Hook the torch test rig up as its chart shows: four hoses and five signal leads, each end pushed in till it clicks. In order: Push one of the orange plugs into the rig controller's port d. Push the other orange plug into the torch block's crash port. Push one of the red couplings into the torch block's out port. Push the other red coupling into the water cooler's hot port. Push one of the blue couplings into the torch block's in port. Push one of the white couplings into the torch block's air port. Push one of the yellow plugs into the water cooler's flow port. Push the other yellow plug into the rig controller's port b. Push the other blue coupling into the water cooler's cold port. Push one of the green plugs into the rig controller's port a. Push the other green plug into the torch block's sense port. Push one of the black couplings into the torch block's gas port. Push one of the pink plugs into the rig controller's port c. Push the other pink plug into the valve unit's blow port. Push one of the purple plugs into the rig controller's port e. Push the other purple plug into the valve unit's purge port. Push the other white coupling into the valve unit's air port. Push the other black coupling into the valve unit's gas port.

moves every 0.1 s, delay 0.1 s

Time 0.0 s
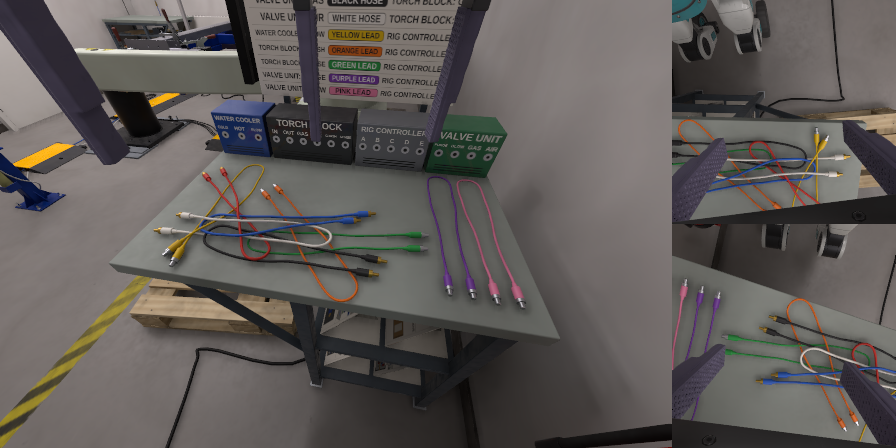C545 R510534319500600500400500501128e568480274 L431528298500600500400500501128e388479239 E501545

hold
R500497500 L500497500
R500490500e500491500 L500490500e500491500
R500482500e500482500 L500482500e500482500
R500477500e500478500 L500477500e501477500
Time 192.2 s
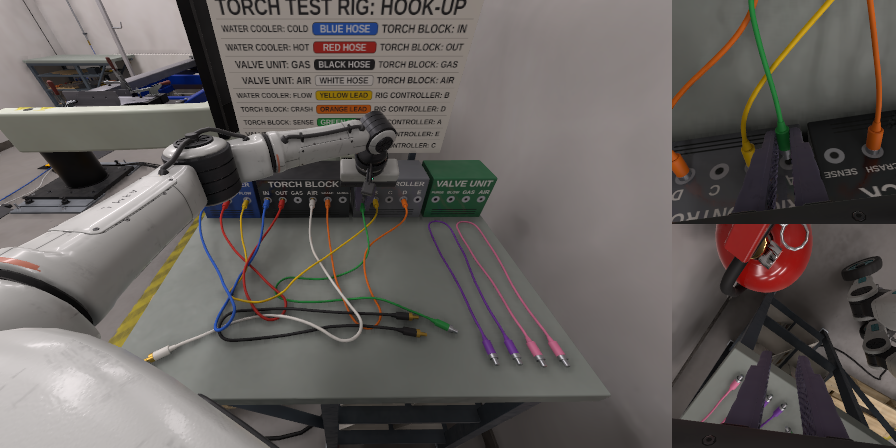C541 R604579247490598517413500450027e620535164 L517605388500593537400500500014e451543327 E528541

L500500503
L499500504
L499500505501499500500
L500500505
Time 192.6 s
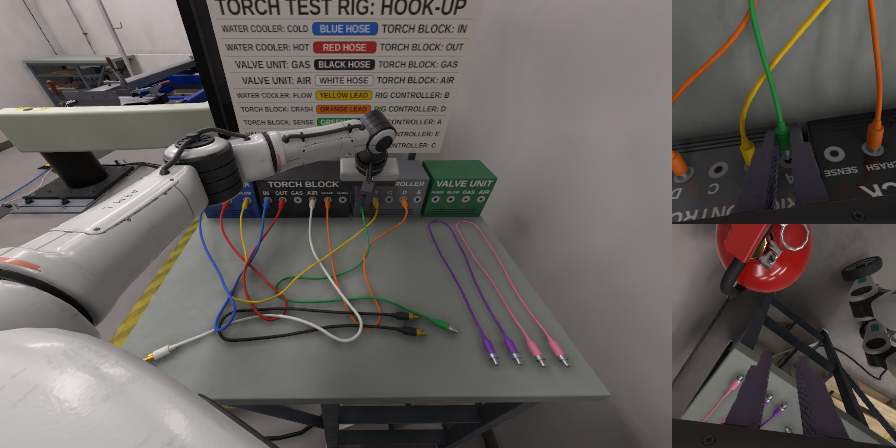C541 R604579247490598517413500450027e620535164 L517605390500593537400500499014e452543327 E528541

L500500505
L501500506
L501500507
L500500508
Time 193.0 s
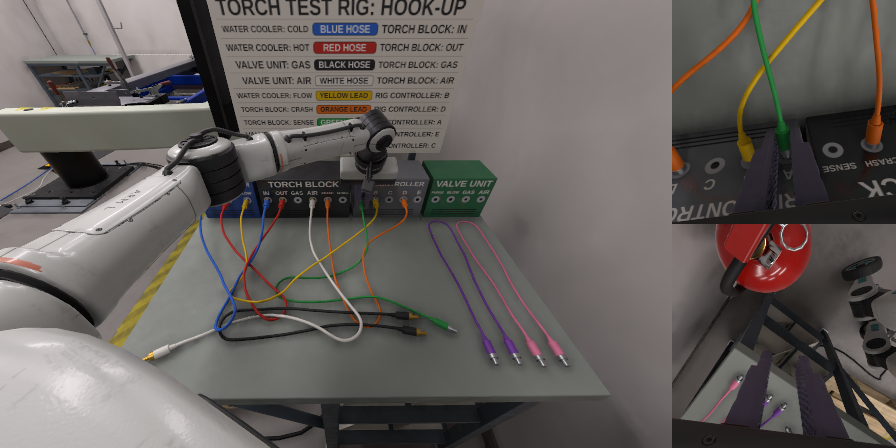C541 R604579247490598517413500450027e620535164 L516605391499593537400500499014e453543327 E528541

L500500508
L500500510
L501500512
L501500513
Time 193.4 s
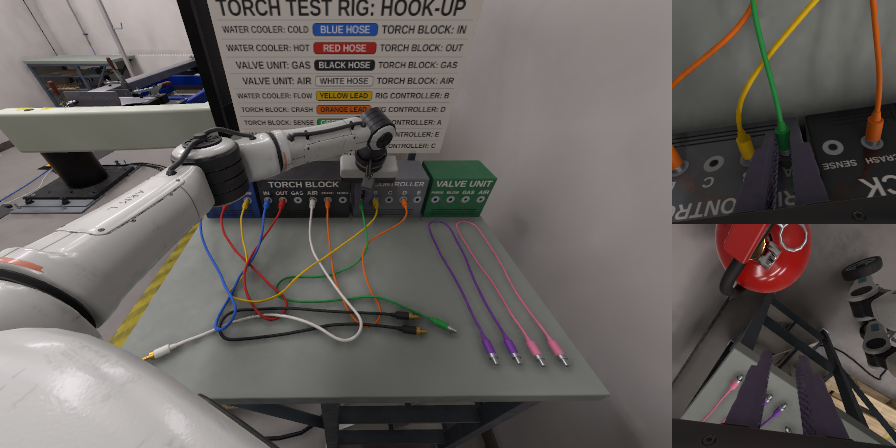C541 R604579247490598518413500450027e620535164 L517605393499593536400499499014e455543327 E528541

L501500512
L500501514
L500501516
L501502502500500500500
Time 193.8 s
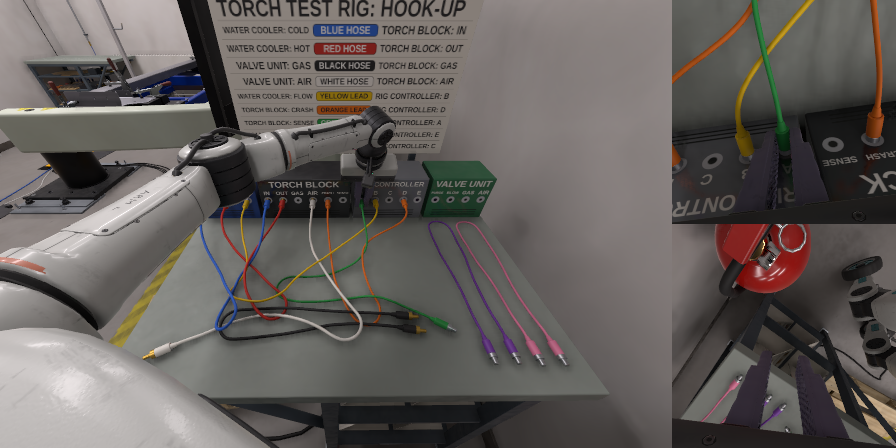C541 R604579247490598518413500450027e620535165 L517605394499594535400499499014e457543327 E528541

hold
hold
hold
hold
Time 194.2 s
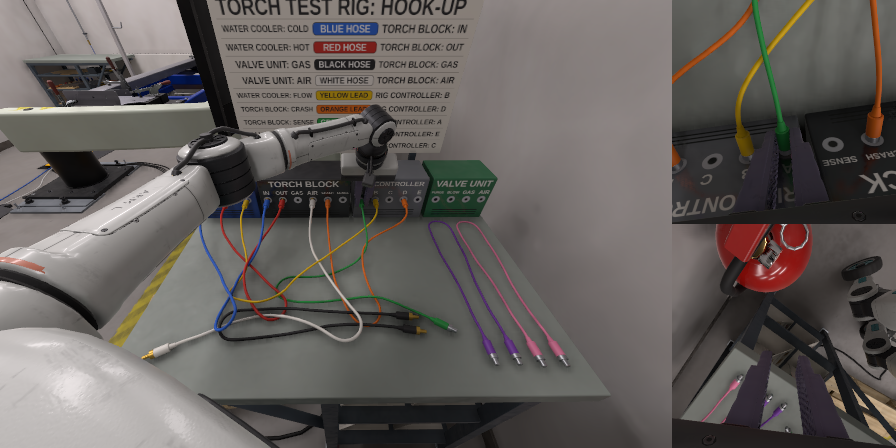C541 R604579247490598517413500450027e620535164 L517605393498594534400499498014e457543327 E528541

hold
L501502500
L501502499
L501502498
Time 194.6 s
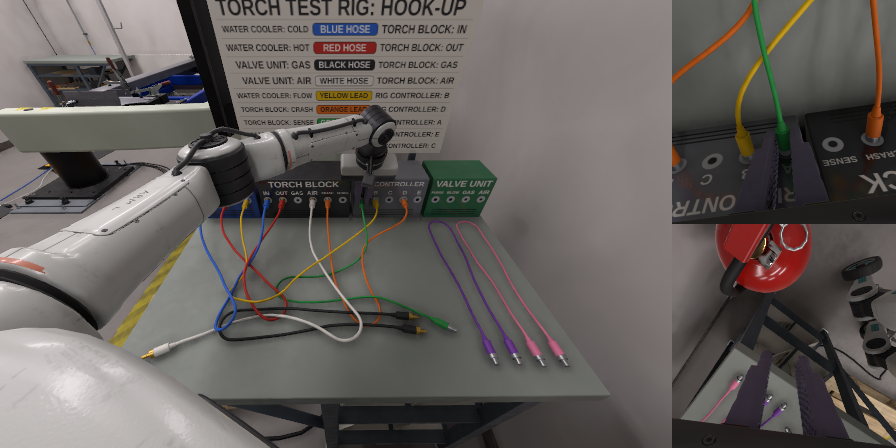C541 R604579247490598517413500450027e620535164 L516605393498594535400499498014e456543326 E528541

hold
hold
hold
hold
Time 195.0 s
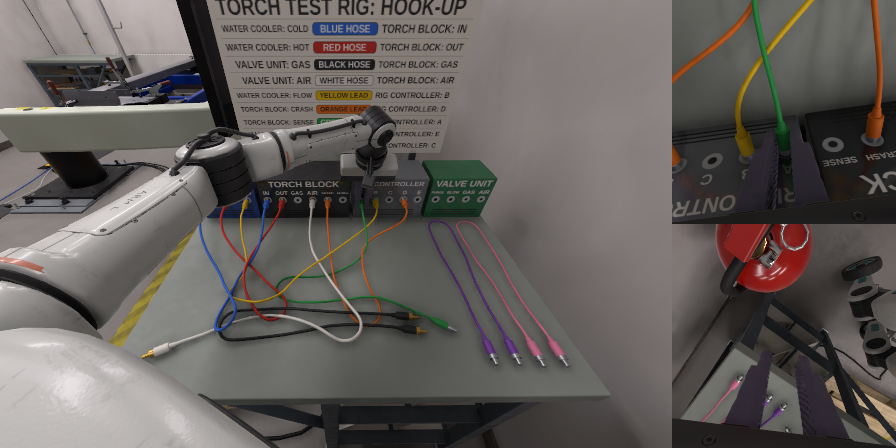C541 R604579247490598517413500450027e620535164 L516605393498594535400499498014e456543326 E528541

hold
hold
hold
hold
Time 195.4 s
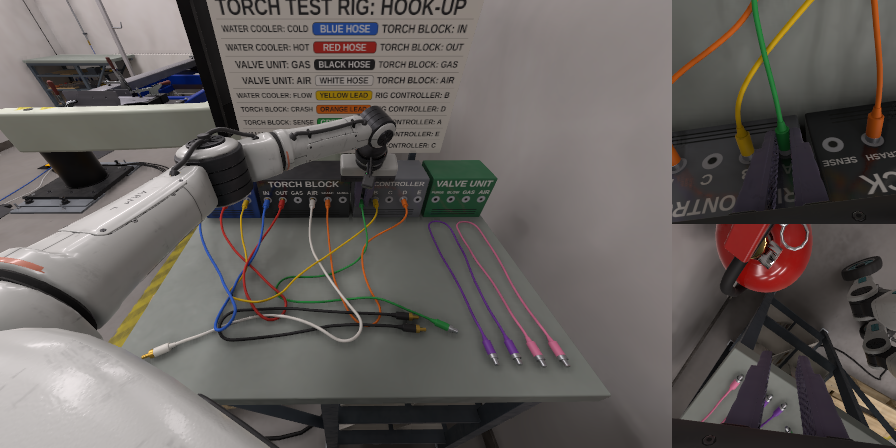C541 R604579247490598517413500450027e620535164 L516605393498593535400499498014e456543326 E528541

hold
hold
hold
hold
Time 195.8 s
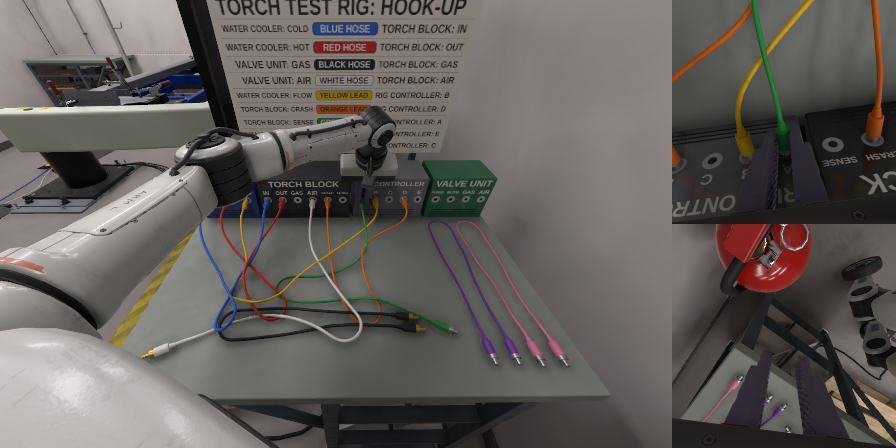C541 R604579247490598517413500450027e620535164 L516605393498593535400499498014e456543326 E528541

hold
hold
hold
hold
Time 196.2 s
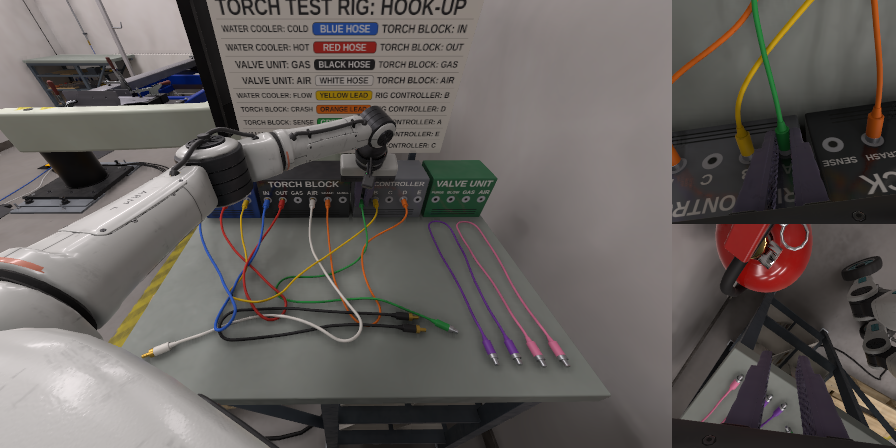C541 R604579247490598517413500450027e620535164 L516605393498593535400499498014e456543326 E528541

hold
hold
hold
hold
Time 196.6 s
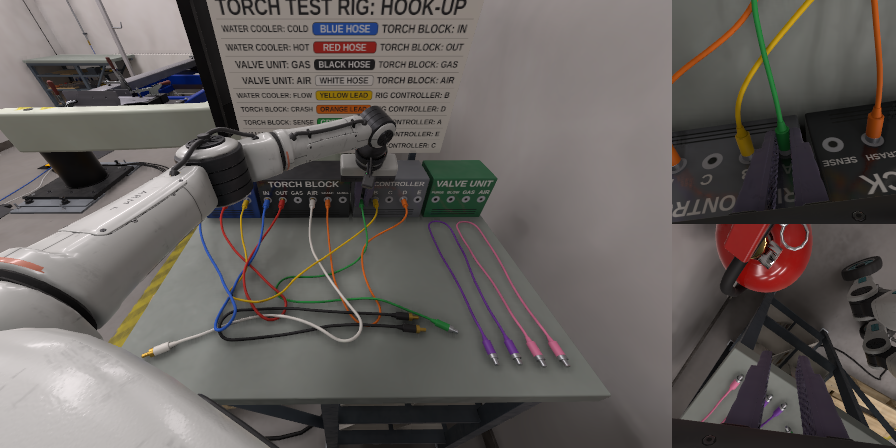C541 R604579247490598517413500450027e620535164 L516605393498593535400499498014e456543326 E528541

hold
hold
hold
hold
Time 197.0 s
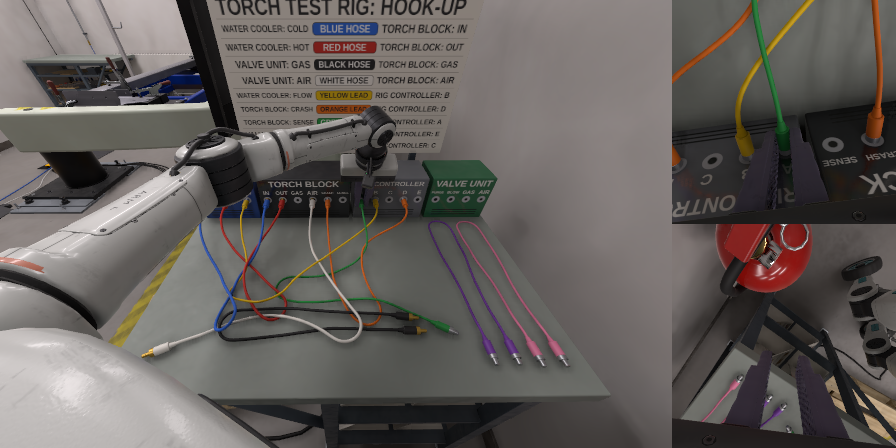C541 R604579247490598517413500450027e620535164 L516605393498593535400499498014e456543326 E528541

hold
hold
hold
L500500500500500500500
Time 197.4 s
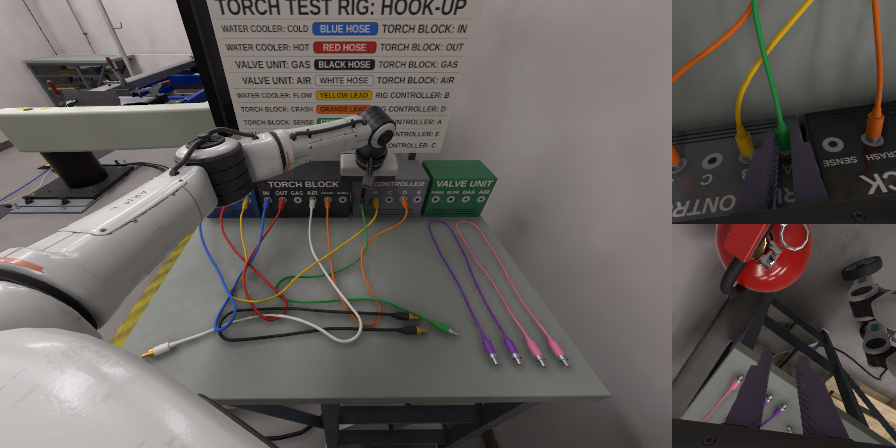C541 R604579247490598517413500450027e620535164 L516605393498593535400499498014e456543326 E528541

hold
hold
hold
hold
L500500500500500500513
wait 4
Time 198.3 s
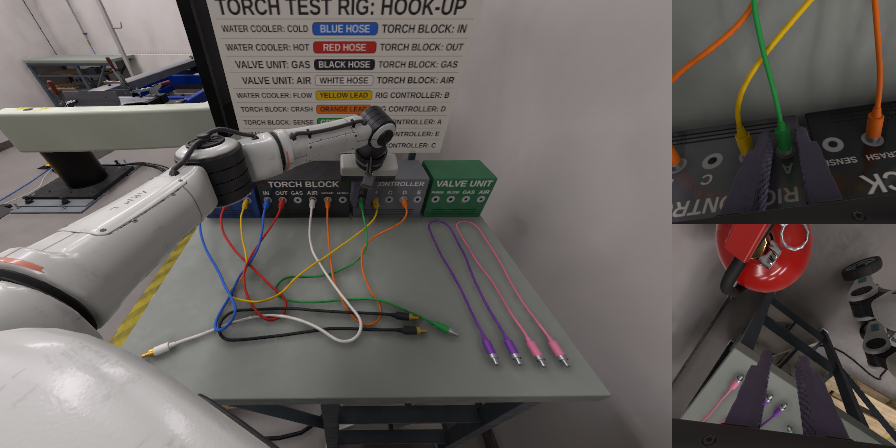C541 R604579247490598517413500450027e620535164 L516605393498593535400499498027e456543326 E528541

hold
L500492496499500500500
L501477488499501500500
L507471475499510500500
L515479458499527500500
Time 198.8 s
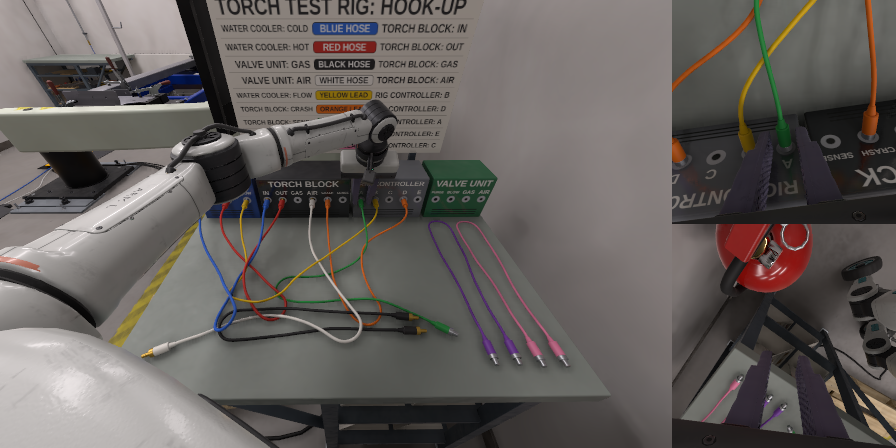C541 R604579247490598517413500450027e620535163 L517601390499594535400499499027e454541327 E528541

L521490447499540500500
L524499442499547501500e475503501
L526503441499550501500e482503500
L526505440498551501500e491503500
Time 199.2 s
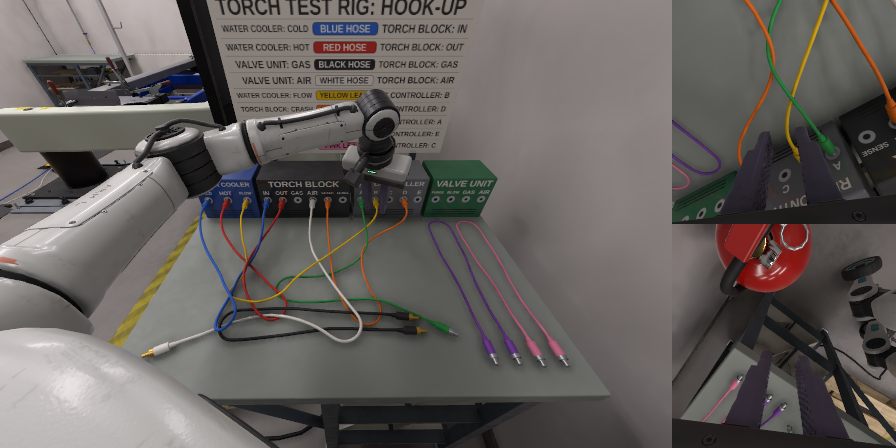C541 R604579247490598517413500450027e620535164 L525595370516594531413499550027e443540328 E528541

L526505440498551501500
L527505439498550501500
L528507439498548501500
L528511439499545500500
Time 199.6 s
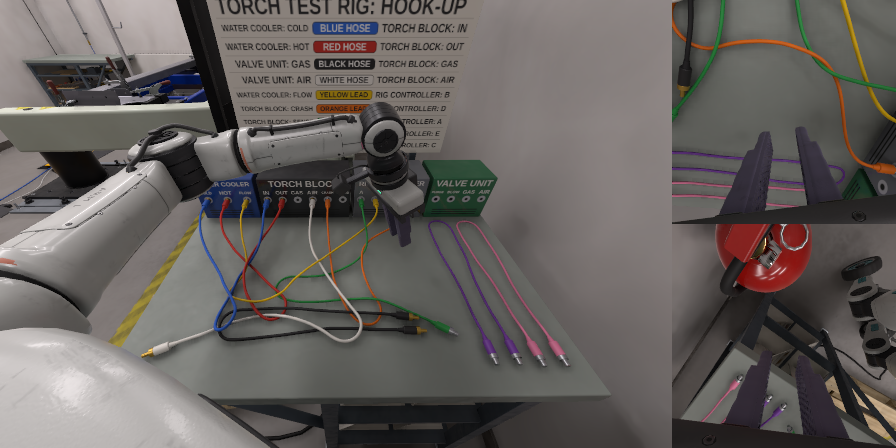C541 R604579247490598517413500450027e620535164 L537597340531595507480499598027e444543328 E528541

L527517439499541500500
L526521440499535501500e530509496
L522521448500527501500
L517517461500520500500
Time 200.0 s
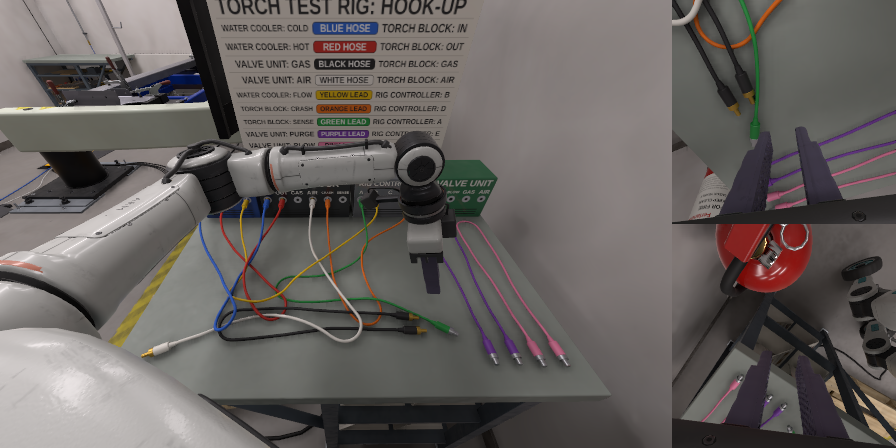C541 R604579247490598517413500450027e620535164 L548603317529595490532500595027e453547326 E528541

L510511476500512500500
L504505490500505500500
hold
hold
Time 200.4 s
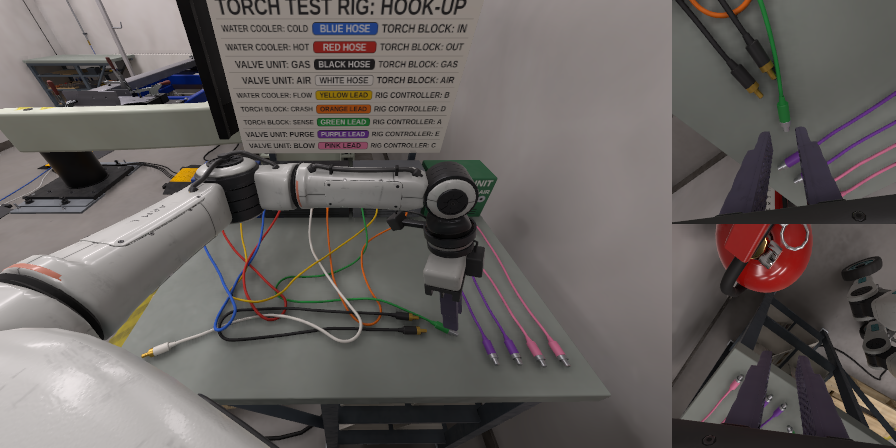C541 R604579247490598517413500450027e620535164 L552609305526595485551500586027e460549325 E528541

hold
hold
L500515502499500498500
L500529504498500496500
L499530503
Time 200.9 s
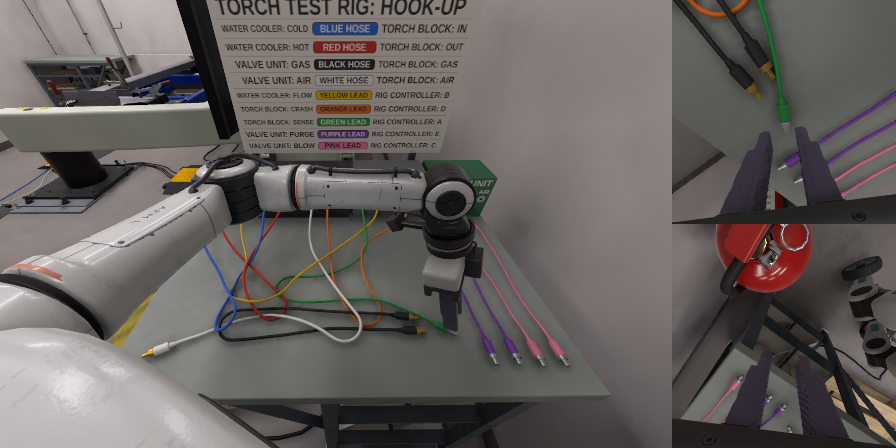C541 R604579247490598517413500450027e620535164 L552611306527595484551500586027e459551325 E528541

L500521501
L500511500
hold
hold
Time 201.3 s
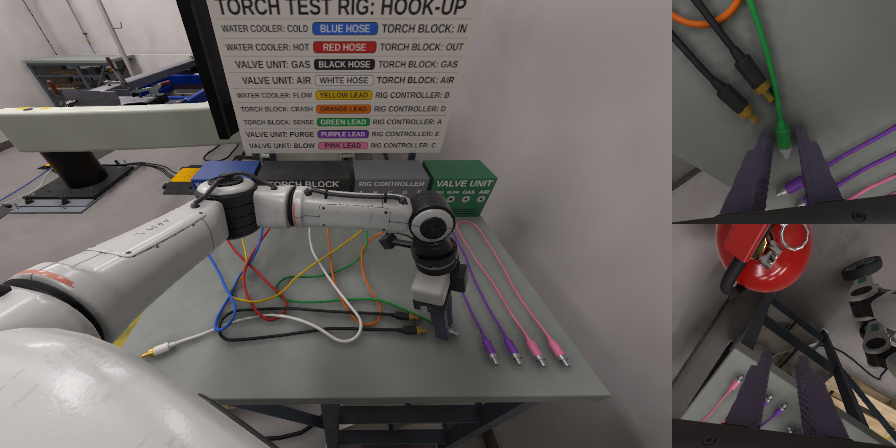C541 R604579247490598517413500450027e620535164 L552621306530594483551500586027e457557324 E528541

L500499500500500500473
hold
hold
hold
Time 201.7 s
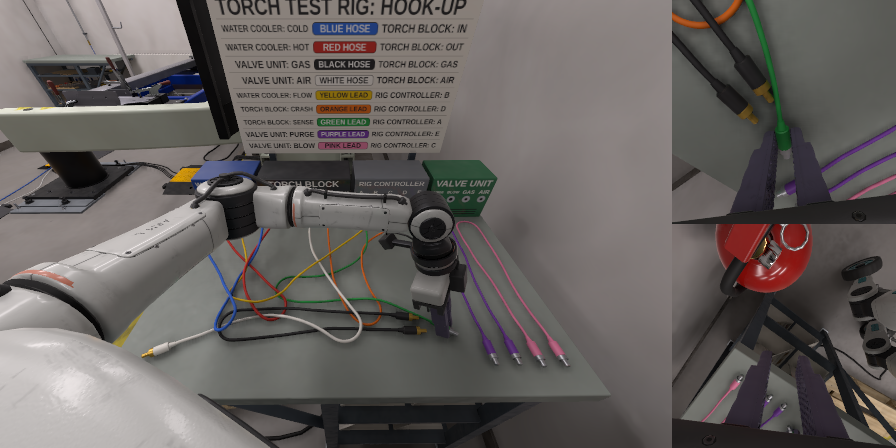C541 R604579247490598517413500450027e620535164 L552620307530594483551500586014e457557324 E528541

hold
hold
L500481501500499500500
L497463505500496500500
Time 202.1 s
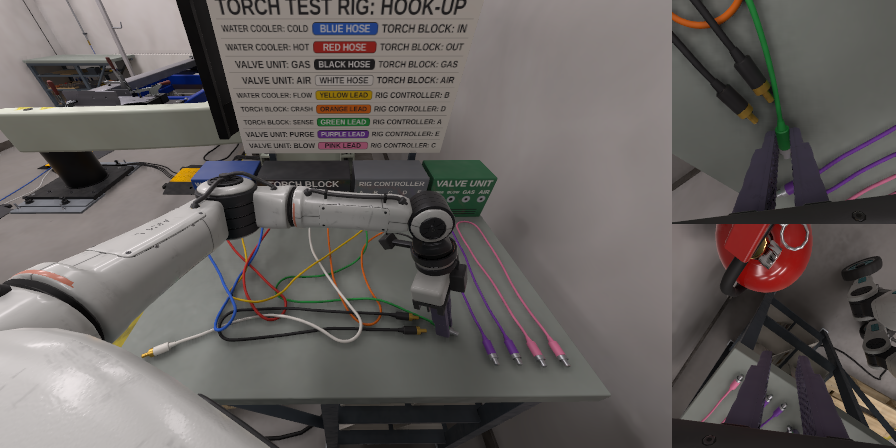C541 R604579247490598517413500450027e620535164 L552620306529594483551500586014e457557324 E528541

L485461521500483500500e478477508
L472469538499468500500
L465475549499459499500
L464480551499457499500
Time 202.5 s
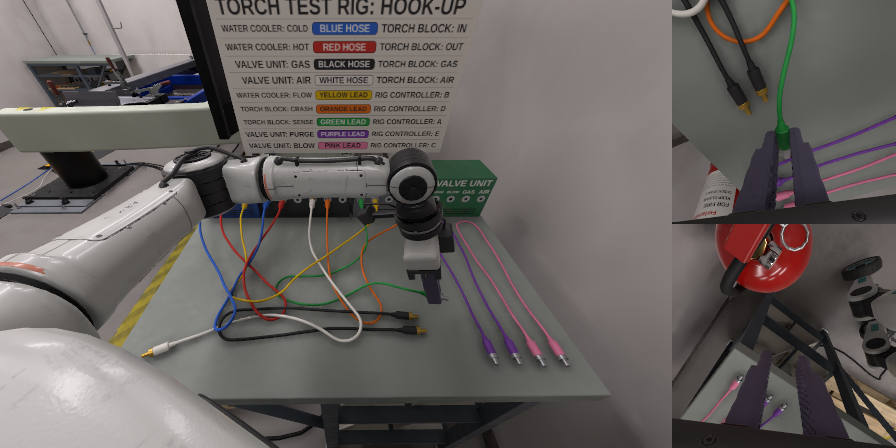C541 R604579247490598517413500450027e620535164 L544604318535594494519500598014e449548327 E528541

L464485551500457500500
L464488551500456500500
L463493552500456500500
L463496552500456500500e484493498
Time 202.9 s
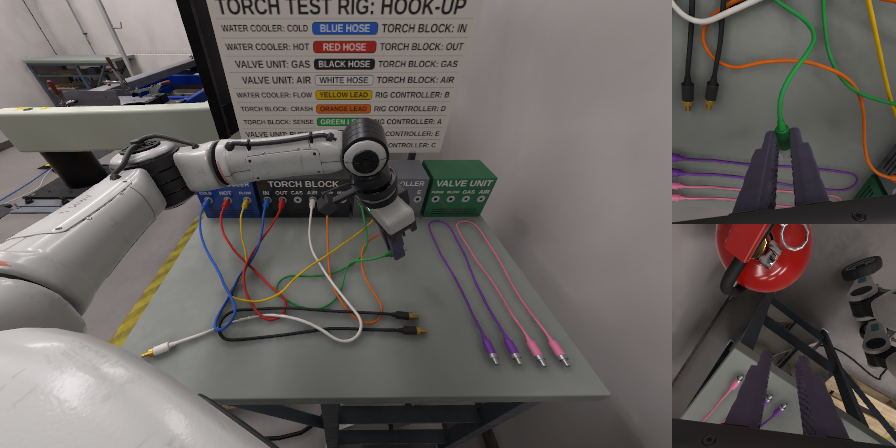C541 R604579247490598517413500450027e620535164 L528598341532593516455500589014e433545327 E528541

L463499552500456500500e491493499
L463503551500456500500e498496500
L464505552501456500500
L467506551501459500500
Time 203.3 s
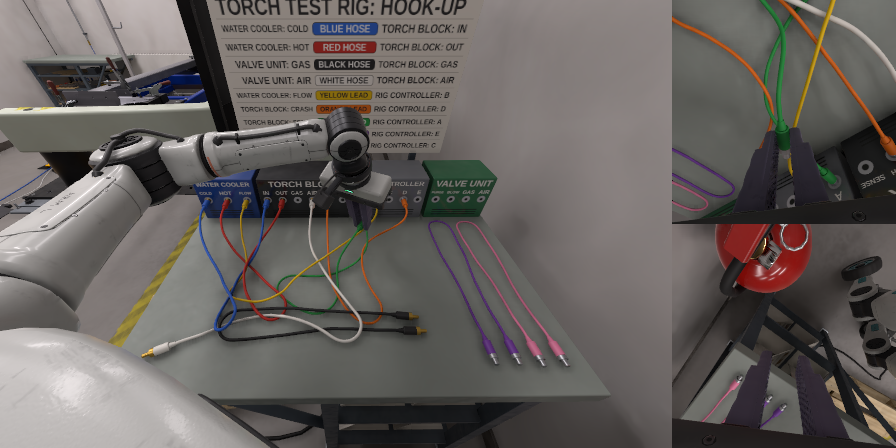C541 R604579247490598517413500450027e620535164 L512598363516593533409501542014e428543326 E528541

L476511546501470500500
L487514541501481500500
L496514534501490500500
L500512527501495500500
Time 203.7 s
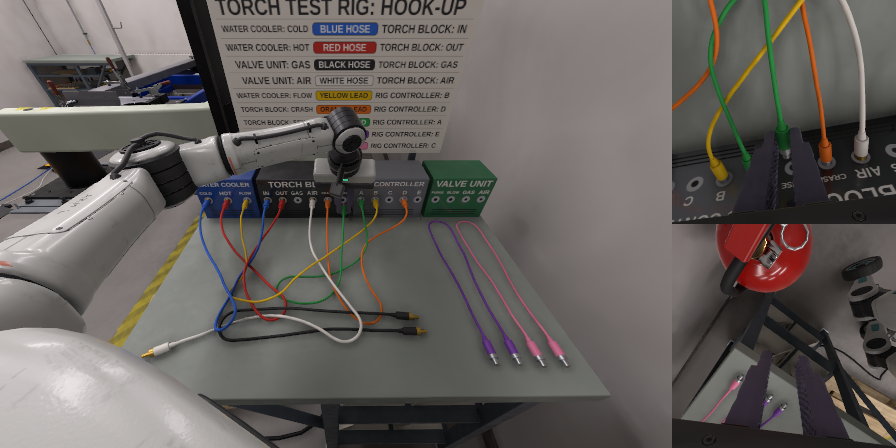C541 R604579247490598517413500450027e620535163 L503603384501593537400500501014e435545327 E528541

L501508515
hold
L501500500
hold
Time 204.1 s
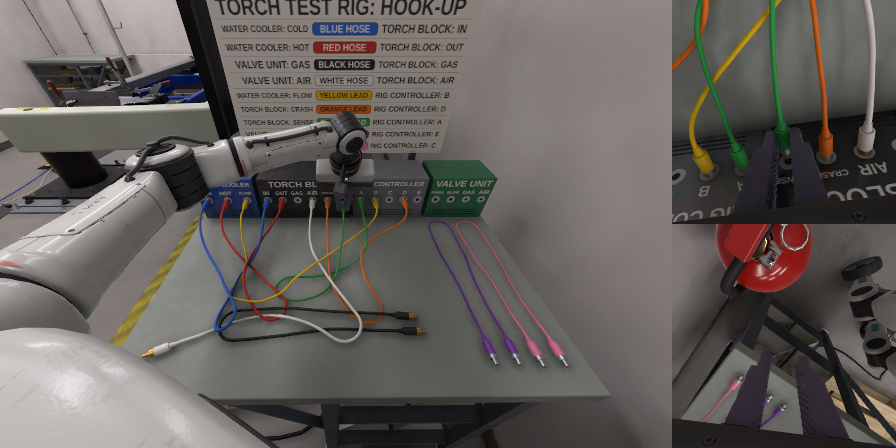C541 R604579247490598517413500450027e620535164 L503605388500593537400500500014e437546327 E528541

hold
L500499501499499500500
L500498503
L500499504
L500500505
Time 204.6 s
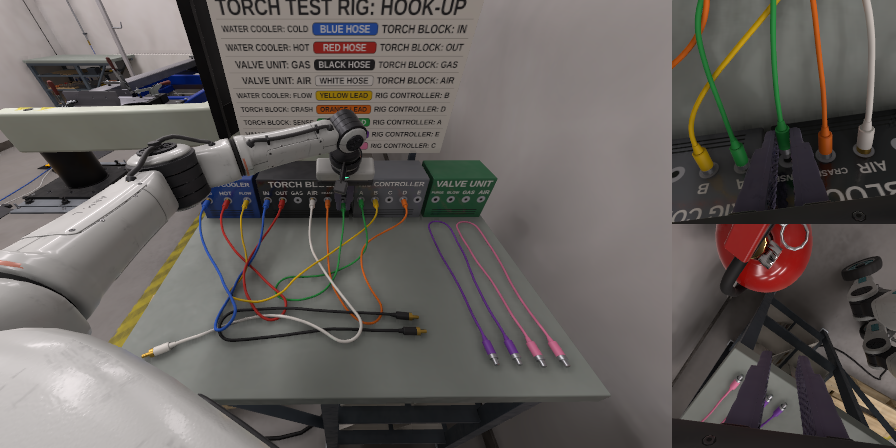C541 R604579247490598517413500450027e620535164 L503605389500593537400500499014e438545327 E528541

L500500505
L500500505
L501500506501500500500
L500500507
